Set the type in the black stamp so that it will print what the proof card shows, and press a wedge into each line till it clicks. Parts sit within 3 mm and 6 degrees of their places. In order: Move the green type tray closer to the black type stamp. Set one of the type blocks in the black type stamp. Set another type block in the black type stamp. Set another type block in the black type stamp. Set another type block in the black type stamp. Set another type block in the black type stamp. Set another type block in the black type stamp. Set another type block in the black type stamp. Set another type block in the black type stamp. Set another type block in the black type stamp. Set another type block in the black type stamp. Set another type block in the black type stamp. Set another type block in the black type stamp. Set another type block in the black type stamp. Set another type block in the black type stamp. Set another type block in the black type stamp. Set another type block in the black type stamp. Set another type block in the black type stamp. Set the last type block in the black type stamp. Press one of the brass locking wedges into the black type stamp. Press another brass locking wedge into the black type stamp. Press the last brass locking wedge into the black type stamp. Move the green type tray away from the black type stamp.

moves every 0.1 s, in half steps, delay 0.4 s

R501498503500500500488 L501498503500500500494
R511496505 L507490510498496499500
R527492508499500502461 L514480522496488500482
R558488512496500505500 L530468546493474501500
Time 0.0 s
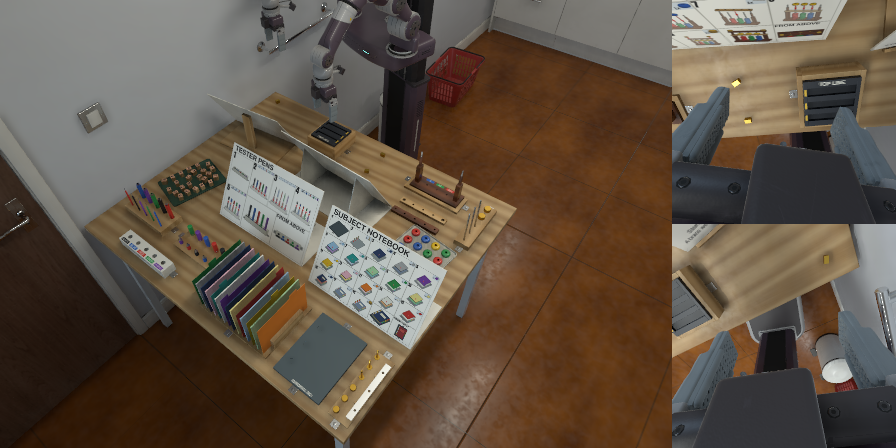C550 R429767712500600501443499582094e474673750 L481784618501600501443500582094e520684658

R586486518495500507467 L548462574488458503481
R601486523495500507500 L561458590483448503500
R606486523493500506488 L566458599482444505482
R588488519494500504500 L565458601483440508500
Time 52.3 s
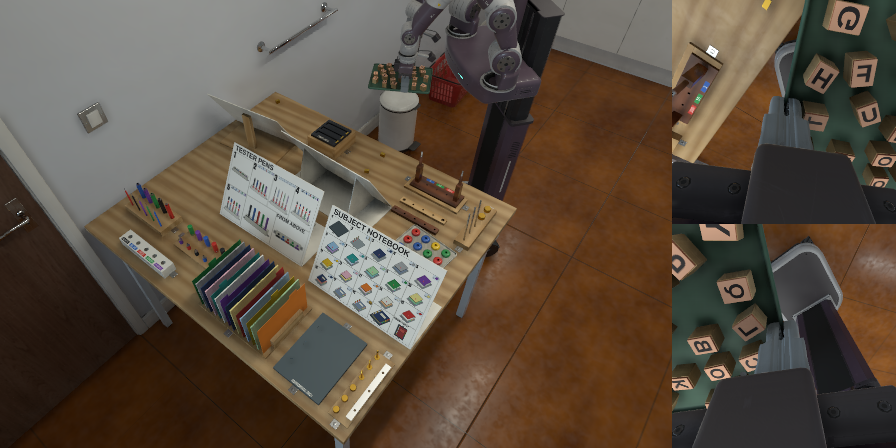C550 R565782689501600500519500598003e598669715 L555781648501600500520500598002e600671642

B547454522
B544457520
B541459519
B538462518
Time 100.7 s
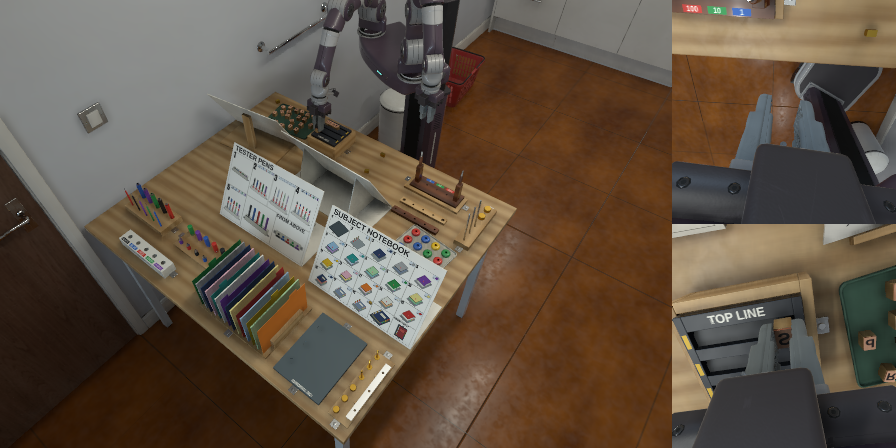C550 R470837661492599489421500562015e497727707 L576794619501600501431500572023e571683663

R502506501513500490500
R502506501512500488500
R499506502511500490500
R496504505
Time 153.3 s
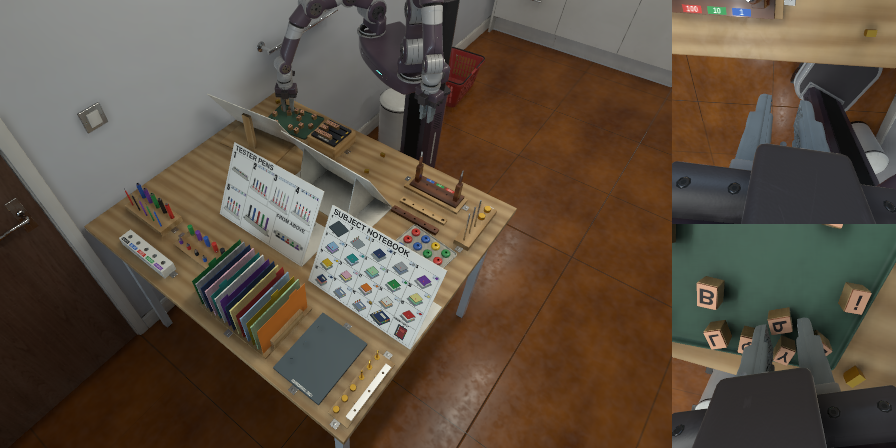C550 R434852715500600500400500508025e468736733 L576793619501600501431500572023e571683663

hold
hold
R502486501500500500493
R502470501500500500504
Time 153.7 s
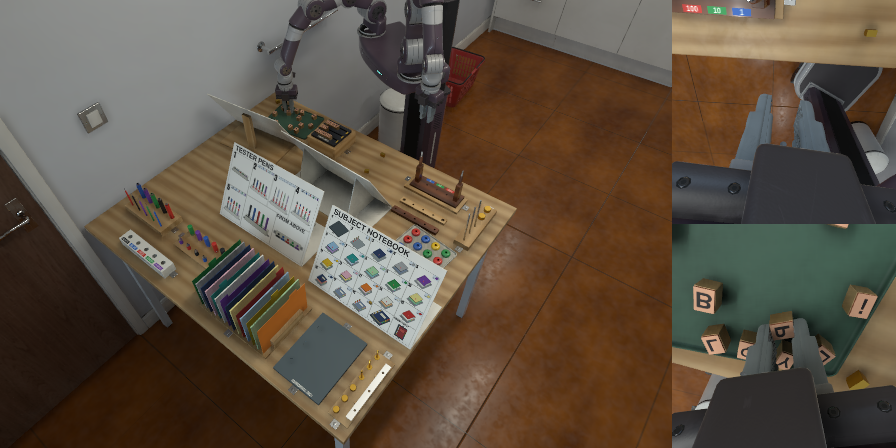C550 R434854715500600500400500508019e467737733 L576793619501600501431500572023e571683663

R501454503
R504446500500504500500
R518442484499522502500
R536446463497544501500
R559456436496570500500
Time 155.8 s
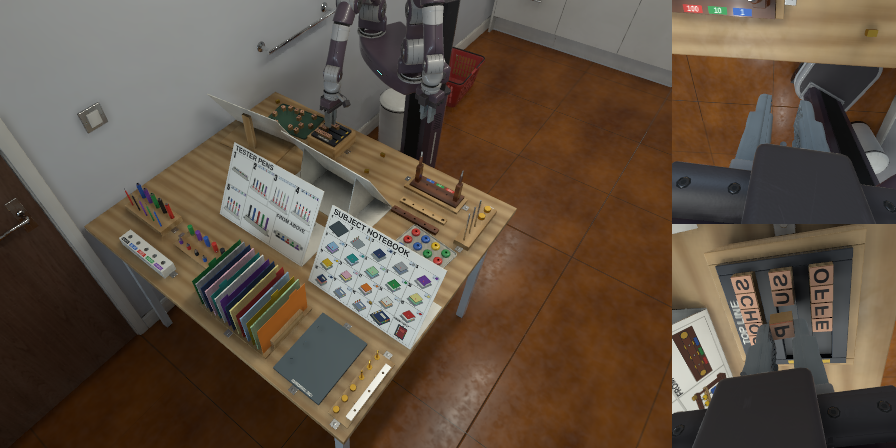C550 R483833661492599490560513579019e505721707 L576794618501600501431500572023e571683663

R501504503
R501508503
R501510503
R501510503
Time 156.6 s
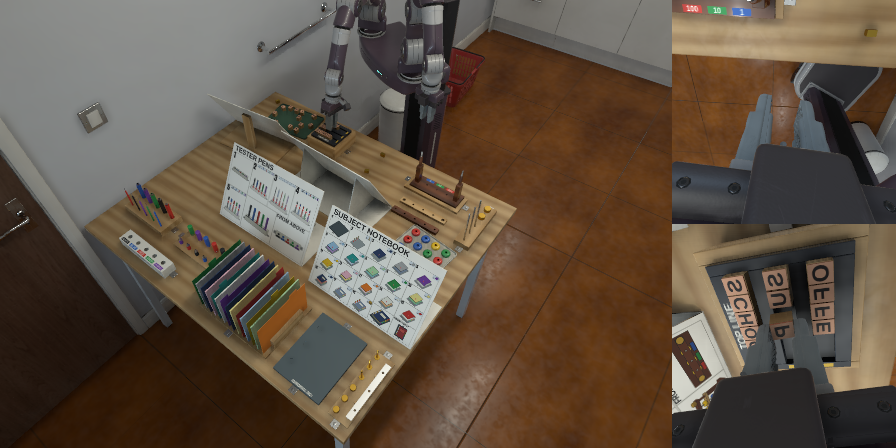C550 R484836661491599489561514578019e505723706 L576794619501600501431500572023e571683663

R502502505504500495500
R499504502510500491500
R500508500514500489500
R500508500514500489500
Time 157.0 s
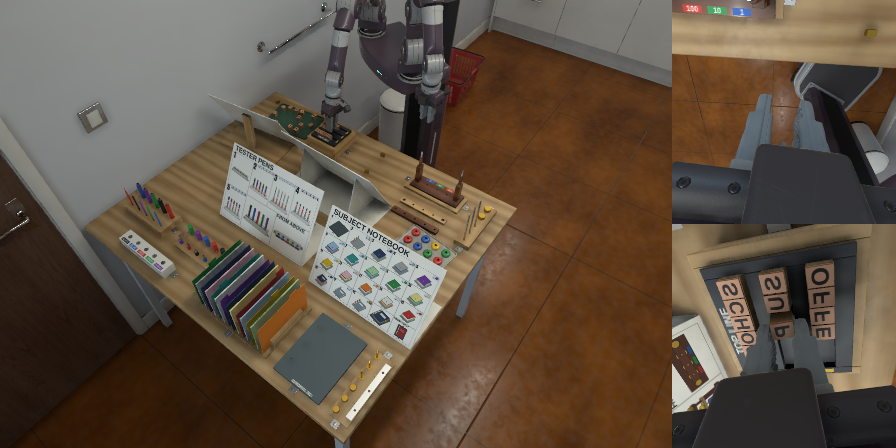C550 R484838661491599489561514578019e505725705 L576794619501600501431500572023e571683663

R498504504510500491500
R495502507
R492500508
hold
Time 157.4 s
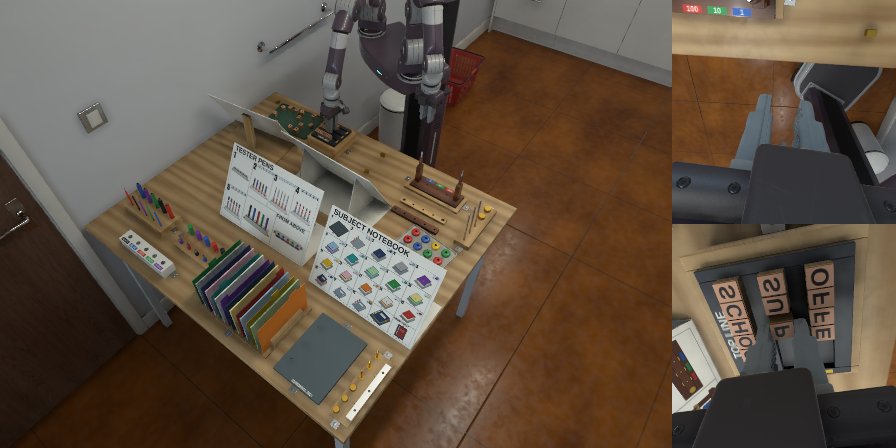C550 R484839661495600494562507578019e504727704 L576794618501600501431500572023e571683663

hold
hold
hold
R501498503500500500510
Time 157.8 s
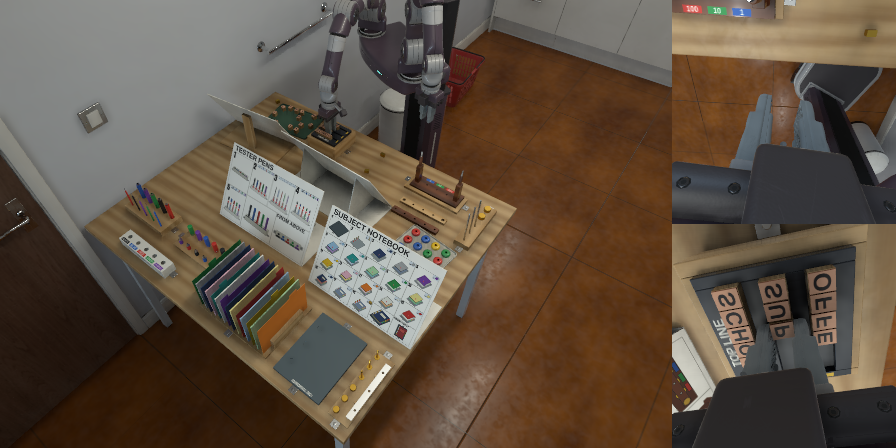C550 R483840661500600501562499578019e502730703 L576794619501600501431500572023e571683663

R501498503500500500506
hold
hold
R499490502
R501468503
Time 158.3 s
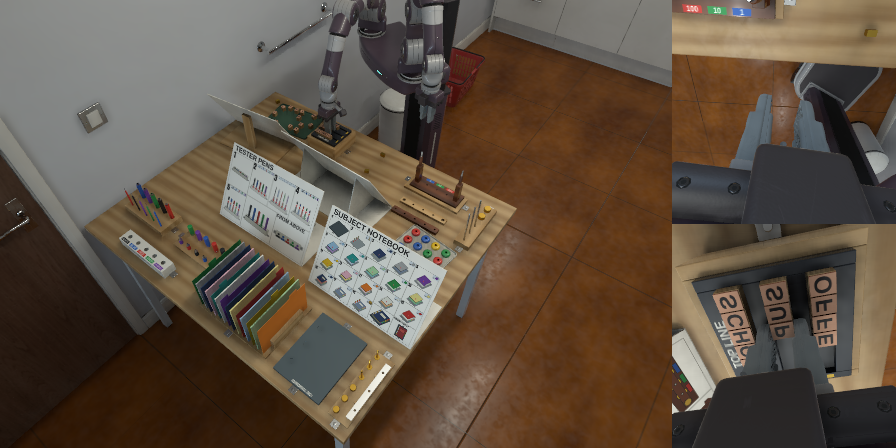C550 R483840661500600501562500578027e502730703 L576794618501600501431500572023e571683663

R493454512
R474458534
R454476560
R434496585
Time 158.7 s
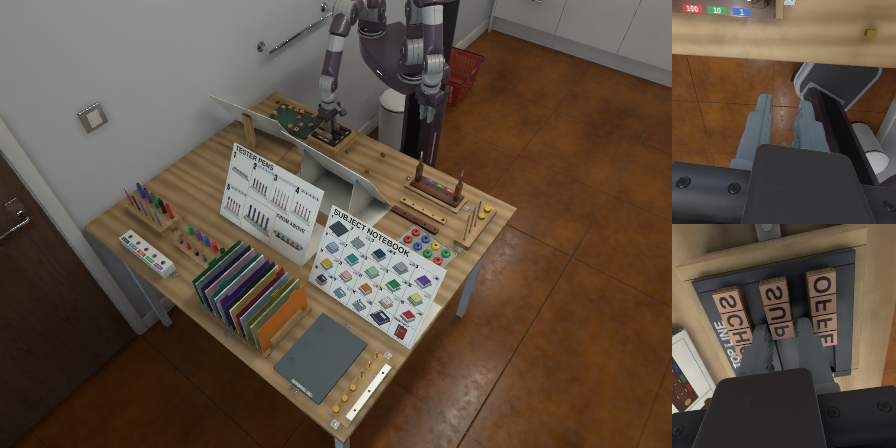C550 R483839661500600501562500578025e502729703 L576794619501600501431500572023e571683663

R426516594500500500500
R427538590
R443550573
R467552545
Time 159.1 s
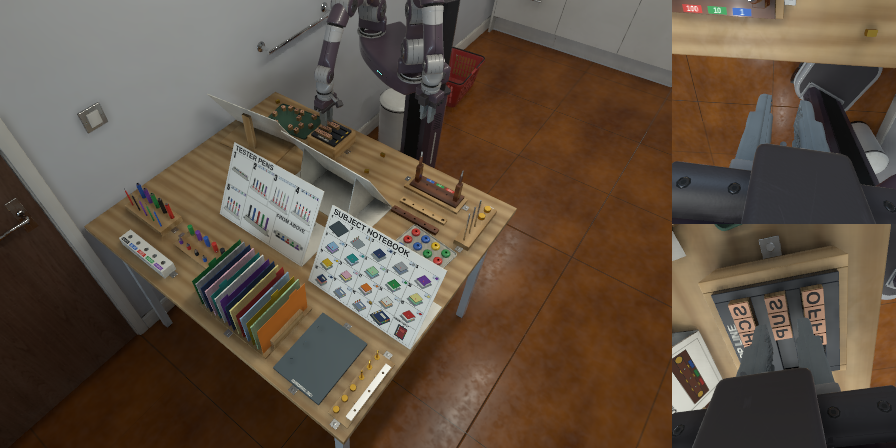C550 R478832667500600500562500578025e500722708 L576794618501600501431500572023e571683663

R487542518
R498522505
R501506503
hold
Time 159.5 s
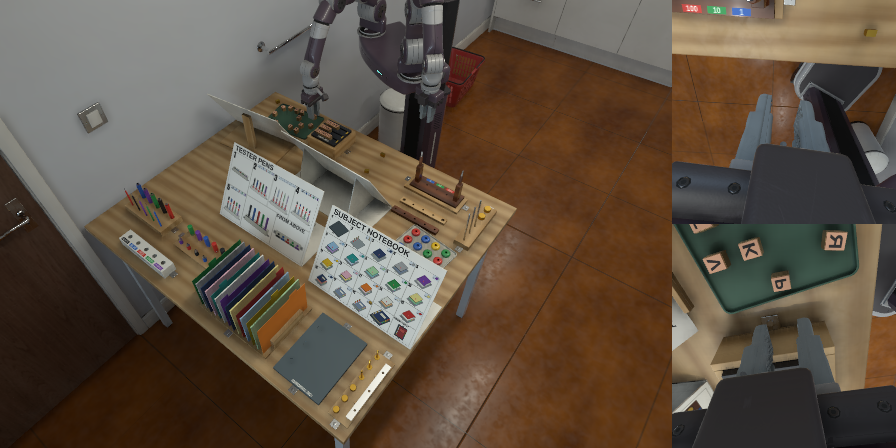C550 R464839685501600500562500578025e489724716 L576793619501600501431500572023e571683663

hold
R499512502
R497528501
R500534500
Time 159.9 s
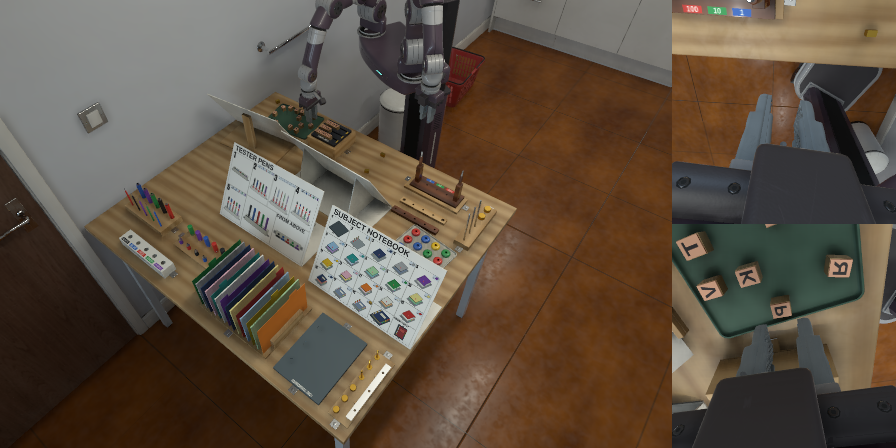C550 R462844687501600500562500578025e487728715 L576794618501600501431500572023e571683663

R500532500
R501526503
R500520504499500502500
R501510503
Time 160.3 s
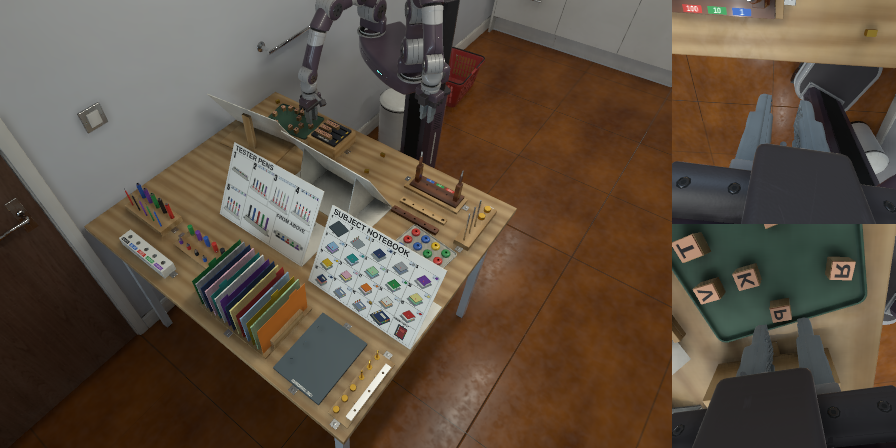C550 R462846687500600500562500578025e486730715 L576794619501600501431500572023e571683663

R502502501499500502488
hold
hold
hold
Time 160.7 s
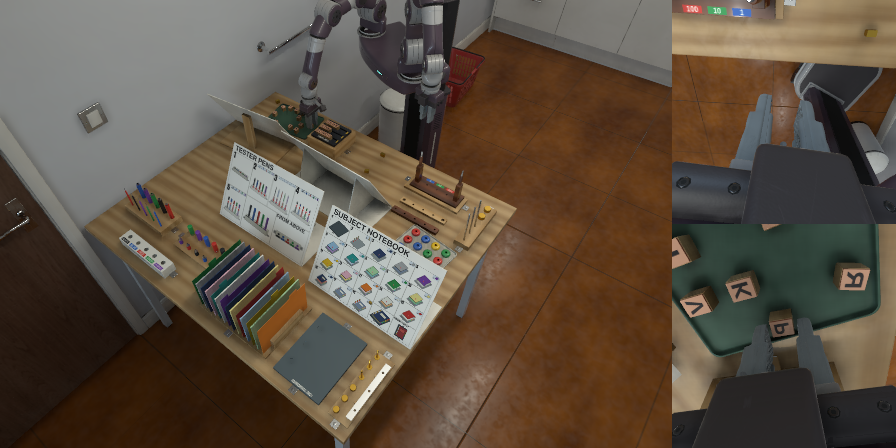C550 R462853687500600500562500578025e485735713 L576794618501600501431500572023e571683663

R500496504500500500493
R501484503500500500504
R499470502
R499456502
R501444503
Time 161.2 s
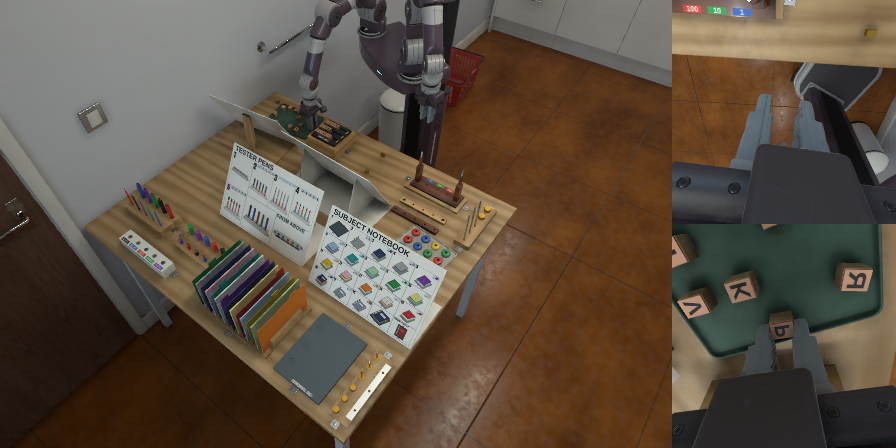C550 R462854687499600500562500579019e485736713 L576794618501600501431500572023e571683663

R504430500
R511420494498500499500
R532428468496500500500
R555444439494500504500
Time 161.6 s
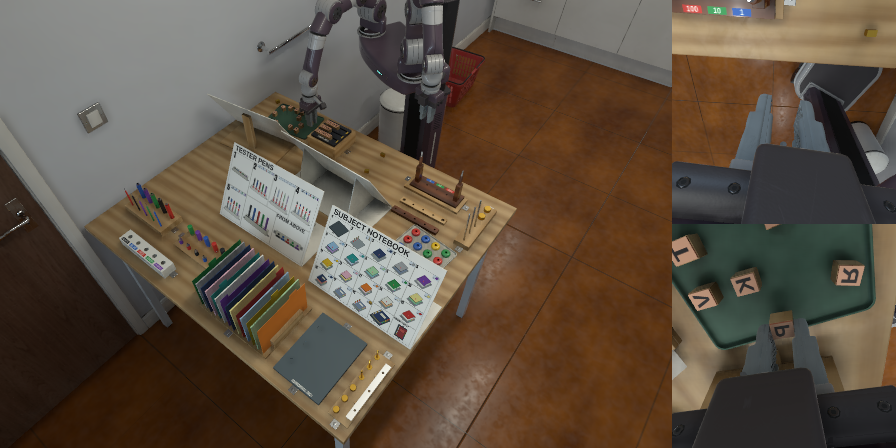C550 R462848687499600500562500579019e486731714 L576794618501600501431500572023e571683663

R573468419492500508500
R581486411490500507500
R580498413489500506500
R572504422489500506500
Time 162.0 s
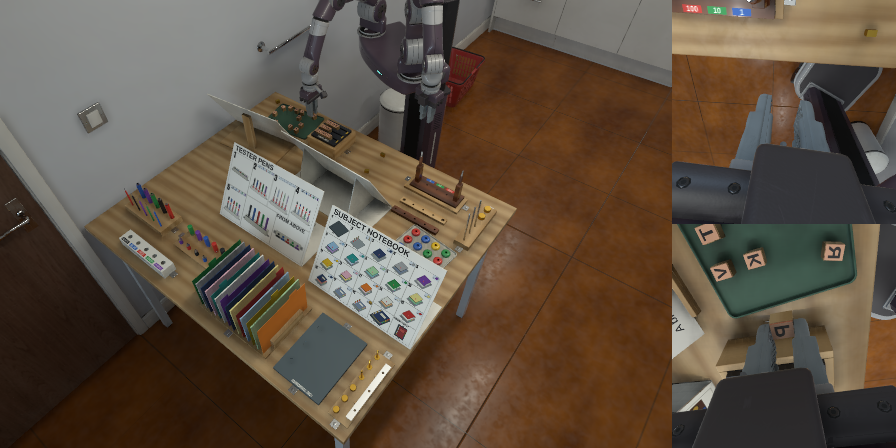C550 R465834684499600498562502578019e491720717 L576794619501600501431500572023e571683663

R549518448
R527528475495500502500
R510522491
hold
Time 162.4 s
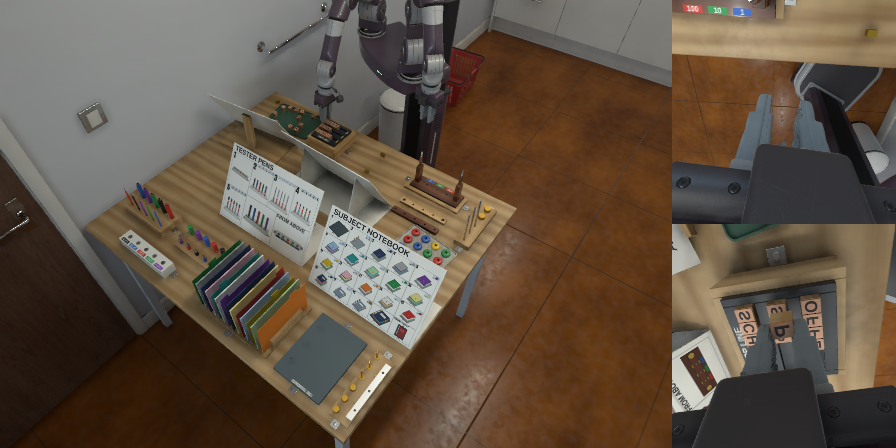C550 R480830666493600493562510578019e503718710 L576794618501600501431500572023e571683663

hold
hold
R499502502
R499506502
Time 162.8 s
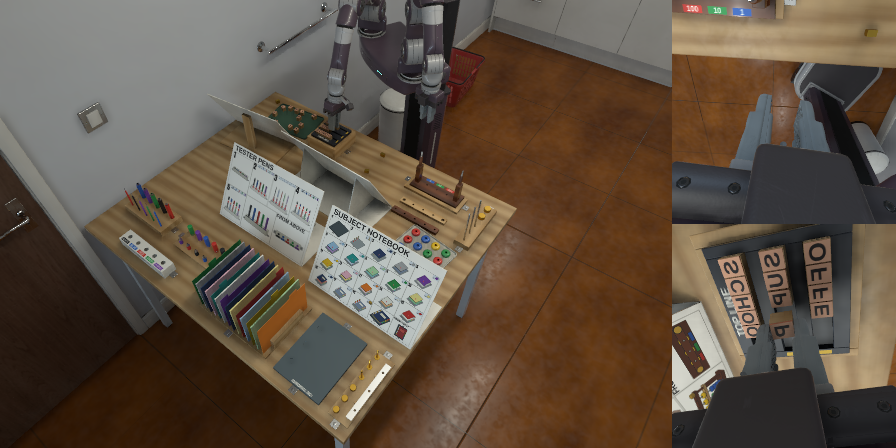C550 R487834658491599489562514578019e508723705 L576794619501600501431500572023e571683663

R499510502
R502510501
R502510501
R501508503
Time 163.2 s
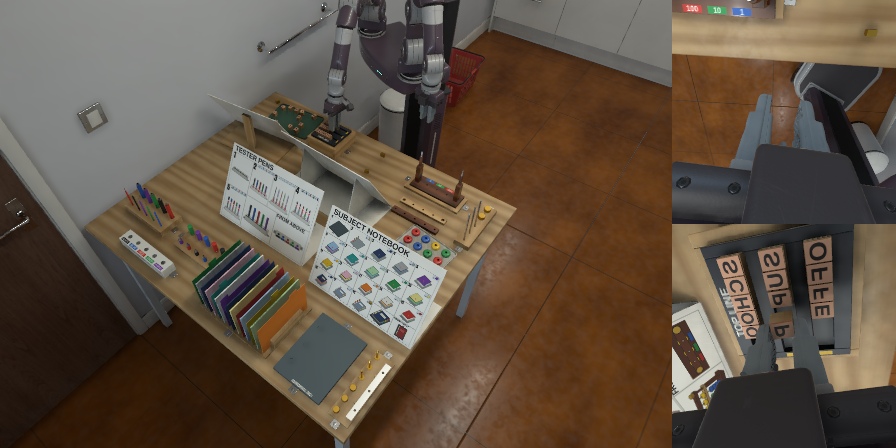C550 R487835658491599489562514578019e508723705 L576794619501600501431500572023e571683663

R500506504
R502502505
R502502505503500497500
R501502503510500493500
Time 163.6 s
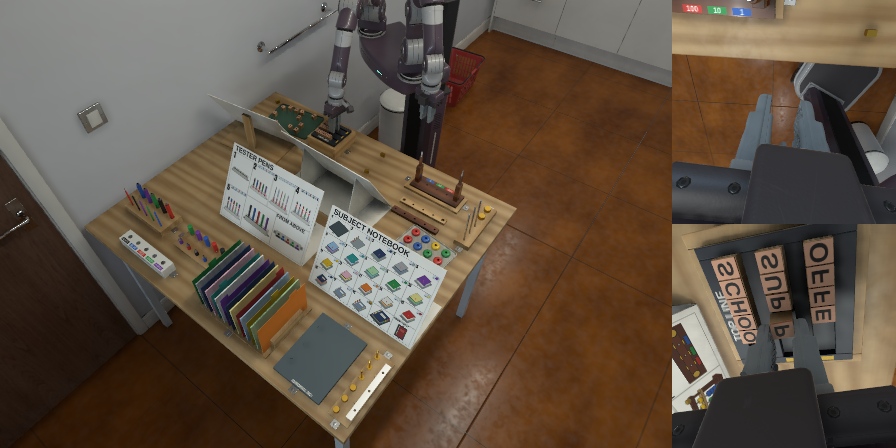C550 R487837658491599489562514578019e507725704 L576794619501600501431500572023e571683663

R501506503514500489500
R500508500512500488500
R499508502511500490500
R497502503
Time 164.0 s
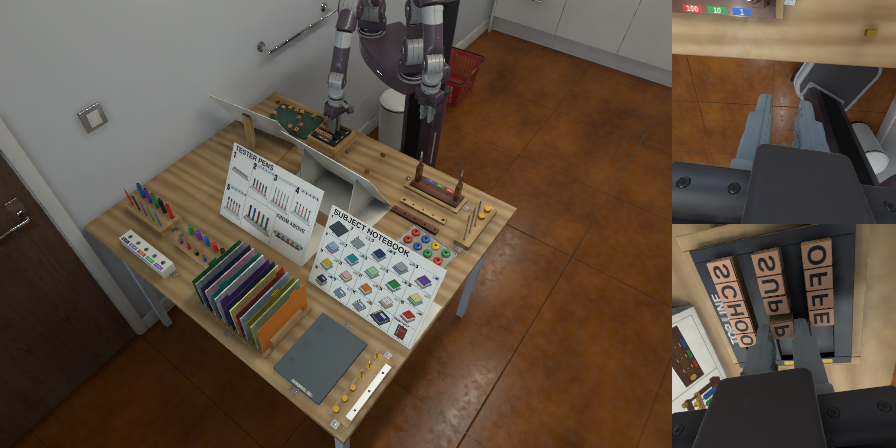C550 R487838659492599491562512578019e507725704 L576794619501600501431500572023e571683663

R496500505
R496498505
hold
hold
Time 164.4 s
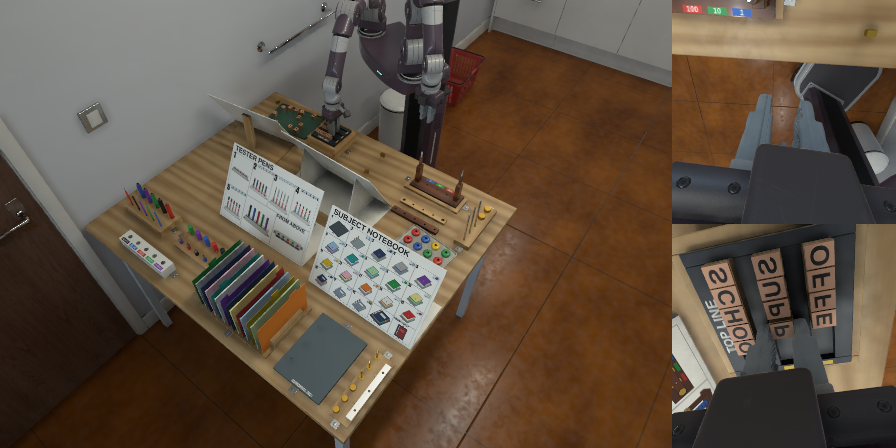C550 R487840658500600500562500578019e505730702 L576794618501600501431500572023e571683663

R501498503500500500510
R501498503500500500506
hold
R501482503
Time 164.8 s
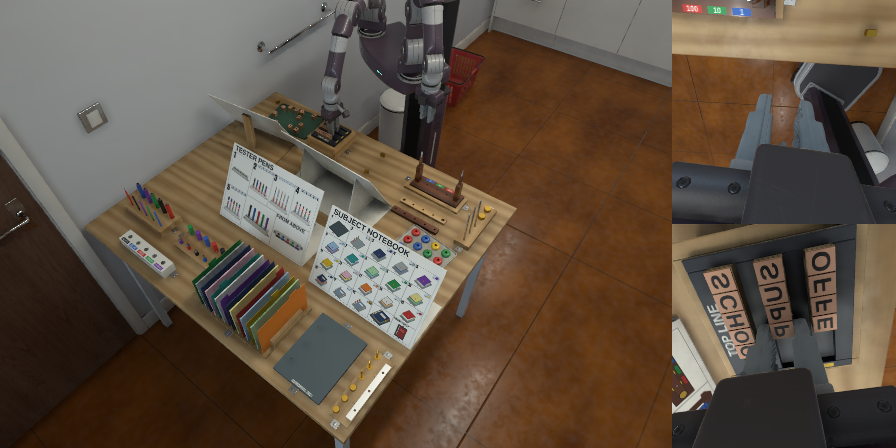C550 R486840659500600500562500578019e504730702 L576794619501600501431500572023e571683663

R501460503
R493452516
R480462539500504500500
R466482568500508500500
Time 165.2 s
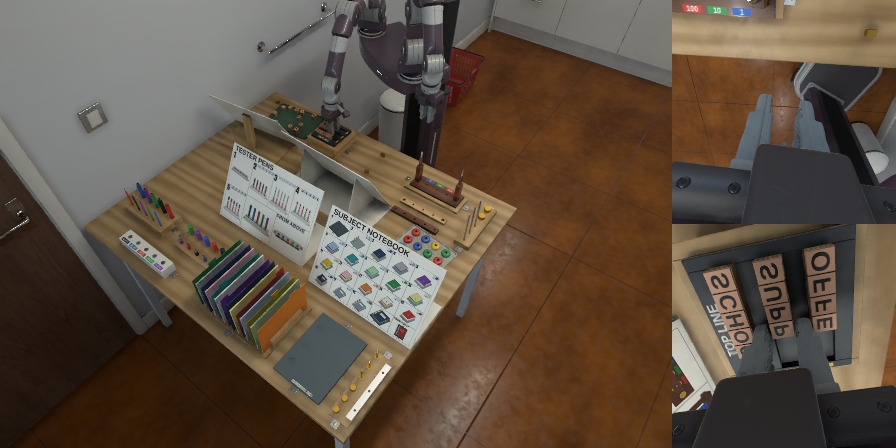C550 R486840659500600501562500578025e504730702 L576794619501600501431500572023e571683663

R456498590500510500500
R450508603500512500500
R448512604502512501500
R448518604502512501500
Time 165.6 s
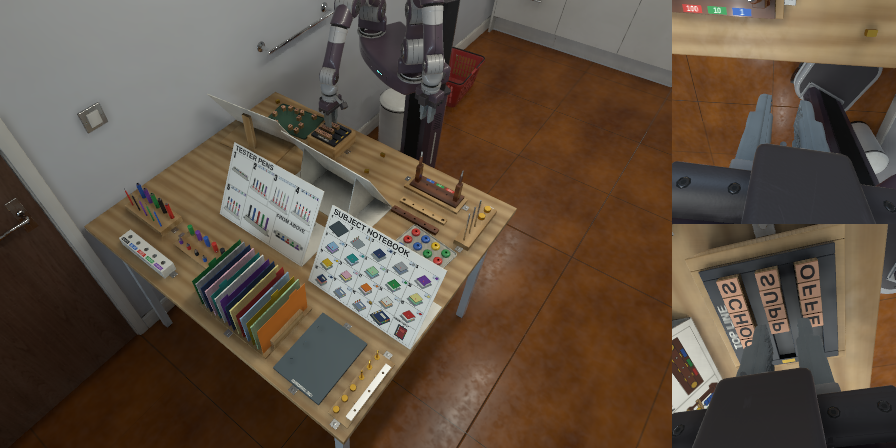C550 R483831664500600500564500577025e504723706 L576794618501600501431500572023e571683663

R448524604502512501500
R453532597502512501500
R456536590502510501500
R467538569502508501500
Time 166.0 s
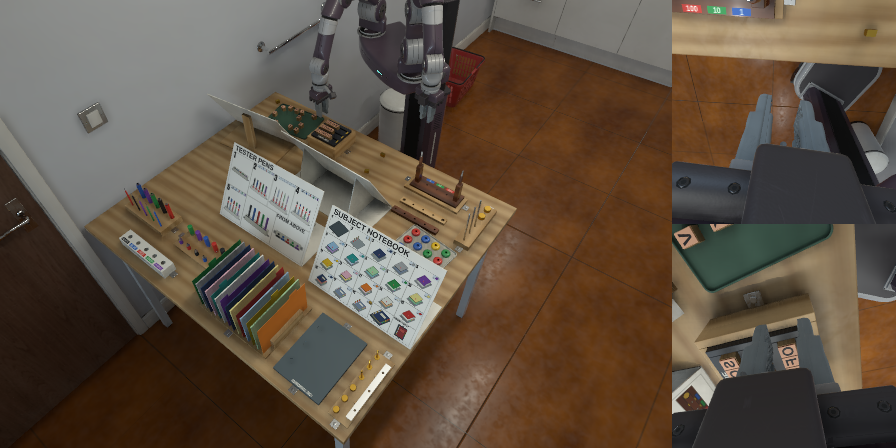C550 R473833684500600500570500572025e496718715 L576793619501600501431500572023e571683663

R481534538
R494524515
R499510506
R501500503
